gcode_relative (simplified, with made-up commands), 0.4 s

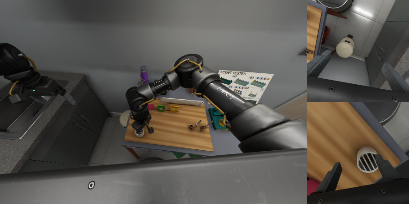R 364 40 90, -1 0 -100, -73 68 0, 73. L 415 395 337, 0 0 -100, 4 100 0, 110. Base. Camera 122 -5 712, 57 -4 -82, -8 -100 0

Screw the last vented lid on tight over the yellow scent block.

T1 G91 G1 X-1.9 Y22.6 Z-8.8 A0.4 B-0.4 C1.6 S72.6
